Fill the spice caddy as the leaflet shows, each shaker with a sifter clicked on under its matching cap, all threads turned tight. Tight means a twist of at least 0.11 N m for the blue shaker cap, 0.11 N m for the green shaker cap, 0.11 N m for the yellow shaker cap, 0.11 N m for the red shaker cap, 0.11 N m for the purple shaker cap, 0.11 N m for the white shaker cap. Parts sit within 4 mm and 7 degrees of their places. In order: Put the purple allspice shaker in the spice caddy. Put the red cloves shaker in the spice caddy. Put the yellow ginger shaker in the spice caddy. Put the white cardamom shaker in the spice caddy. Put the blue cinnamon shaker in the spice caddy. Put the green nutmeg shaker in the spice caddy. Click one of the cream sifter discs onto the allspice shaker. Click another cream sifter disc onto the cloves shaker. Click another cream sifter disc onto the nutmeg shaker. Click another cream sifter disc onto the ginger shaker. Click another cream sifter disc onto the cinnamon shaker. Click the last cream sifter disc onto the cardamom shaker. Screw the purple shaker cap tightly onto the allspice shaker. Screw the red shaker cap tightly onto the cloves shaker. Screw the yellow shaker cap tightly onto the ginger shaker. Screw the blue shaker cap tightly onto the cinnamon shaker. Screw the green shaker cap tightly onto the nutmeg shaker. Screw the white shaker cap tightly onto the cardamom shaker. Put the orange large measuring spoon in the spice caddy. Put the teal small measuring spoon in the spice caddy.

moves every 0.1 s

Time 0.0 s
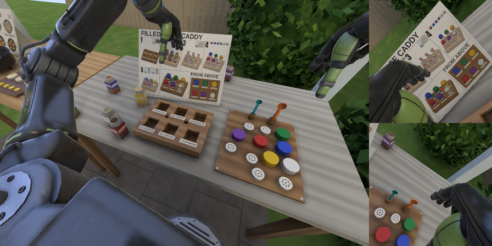C550 R575545319500600501546500589096t515488623i521606624m504606625r487607622l472604602e614524245 L490552371501600500454501411096t515512623i521394624m504394625r487393622l472396602e418547328 E528549

R500499498 L500499498
R500497498 L500497499
R500491499e500493500 L500491499e501492500
R501484499e500485500 L501483498e501484500
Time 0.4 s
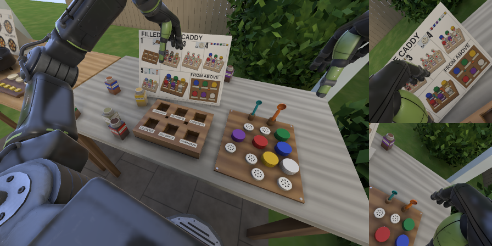C550 R575544319500600500546500589096t515488623i521606624m504606625r487607622l472604602e614525245 L490552371501600500454501411096t515512623i521394624m504394625r487393622l472396602e418548328 E528549

R501477499e500480500 L501476498e501479501
R501474498e499478501 L501474498e502478501
R500475498e499478501 L500474499e502478501
R500478498e500479500 L500477499e501479500
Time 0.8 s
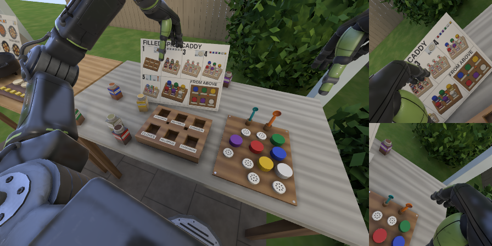C550 R575543319500600500546500589096t515488623i521606624m504606625r487607622l472604602e614524245 L490550371501600500454501411096t515512623i521394624m504394625r487393622l472396602e419547328 E528549

R500480499e500480500 L500479499e500480500
R500480499e500481500 L500480498e500481500
R500480498e500482501 L500480498e500482500
R500480498e500481501 L500480498e501481500
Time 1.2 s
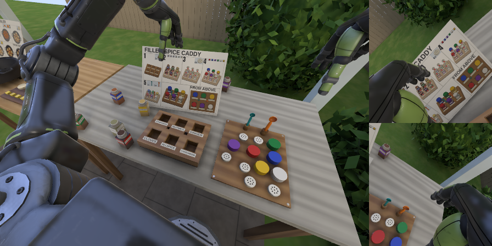C550 R575543319500600500546500589096t515488623i521606624m504606625r487607622l472604602e614524245 L490550371501600500454501411096t515512623i521394624m504394625r487393622l472396602e419547328 E528549

R501479498e500481500 L501479498e501480500
R501481498e500482500 L501481499e501482500
R501483498e501484500 L500483499e500484500
R500488498e502486500 L500488498e498486500
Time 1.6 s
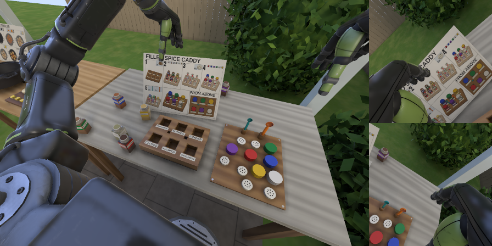C550 R575543319500600501546500589096t515488623i521606624m504606625r487607622l472604602e614524245 L490551371501600500454501411096t515512623i521394624m504394625r487393622l472396602e419547328 E528549

hold
hold
hold
hold
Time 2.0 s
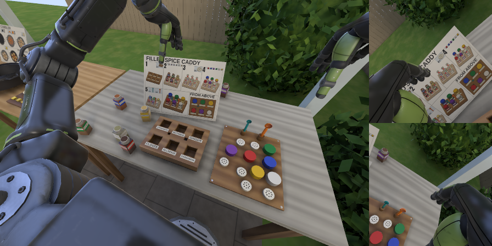C550 R575545319500600500546500589096t515488623i521606624m504606625r487607622l472604602e614524245 L490552370501600500454501411096t515512623i521394624m504394625r487393622l472396602e418547327 E528549

hold
B500500501
B502502508
B506505521
B510508534
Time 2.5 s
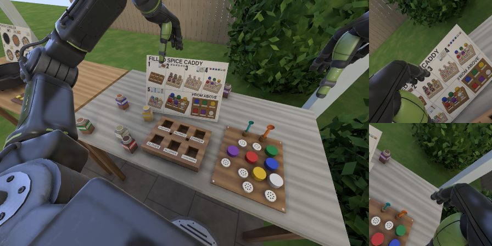C550 R575544319500600501546499589096t515488623i521606624m504606625r487607622l472604602e614524246 L490552371500600501454501411096t515512623i521394624m504394625r487393622l472396602e418547329 E528549

B512511546
B515513556
B517516564
B519517570
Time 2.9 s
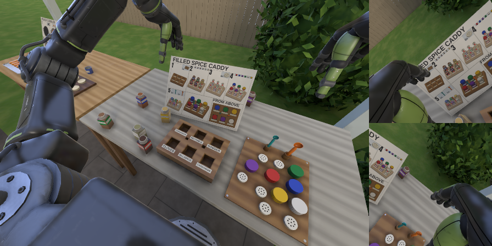C550 R575545319500600500546500589096t515488623i521606624m504606625r487607622l472604602e614524245 L490552371500600500454501411096t515512623i521394624m504394625r487393622l472396602e418547328 E528549

B520518574
B520519577
B520519577
B519518574
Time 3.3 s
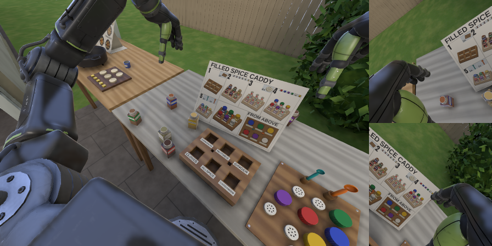C550 R575544319500600500546500589096t515488623i521606624m504606625r487607622l472604602e614524245 L489552370501600500454501411096t515512623i521394624m504394625r487393622l472396602e418547327 E528549

B518517569
B516515561
B514513553
B511510542
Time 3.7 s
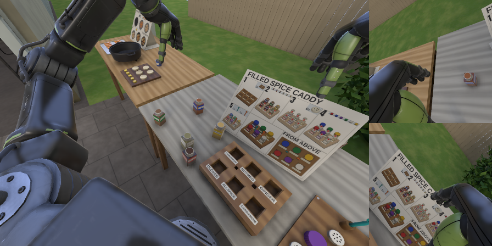C550 R575544319500600500546500589096t515488623i521606624m504606625r487607622l472604602e615524244 L490552370501600500454501411096t515512623i521394624m504394625r487393622l472396602e418547327 E528549

B508507530
B505504517
hold
hold
